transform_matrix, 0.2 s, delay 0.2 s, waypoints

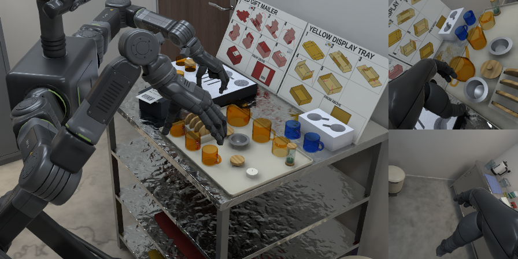R 428 -357 415, 0 0 -100, 100 0 0, 96, tips 15 -12 123, 21 106 124, 4 106 125, -13 107 122, -28 104 102. L 399 377 132, 0 -2 -100, -100 -6 1, 57, tips 16 -11 125, 24 -83 126, 6 -82 125, -9 -40 66, -22 -39 59. Base. Camera 550 -1325 1036, -10 84 -53, 99 12 0
right matrix: 0.002 1.000 0.001 0.428 1.000 -0.002 -0.005 -0.357 -0.005 0.001 -1.000 0.415; gripper: 0.096; thumb: 0.015 -0.012 0.123; index: 0.021 0.106 0.124; middle: 0.004 0.106 0.125; ring: -0.013 0.107 0.122; little: -0.028 0.104 0.102
left matrix: 0.060 -0.998 -0.004 0.399 -0.998 -0.059 -0.015 0.377 0.015 0.005 -1.000 0.132; gripper: 0.057; thumb: 0.016 -0.011 0.125; index: 0.024 -0.083 0.126; middle: 0.006 -0.082 0.125; ring: -0.009 -0.040 0.066; little: -0.022 -0.039 0.059
base: 0.000 0.000 0.000

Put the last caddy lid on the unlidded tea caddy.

right matrix: 0.002 1.000 -0.001 0.428 1.000 -0.002 0.001 -0.357 0.001 -0.001 -1.000 0.415
left matrix: 0.057 -0.998 -0.004 0.439 -0.998 -0.057 -0.038 0.283 0.037 0.006 -0.999 0.131; thumb: 0.016 -0.010 0.125; little: -0.021 -0.039 0.059
base: 0.000 0.000 -0.001
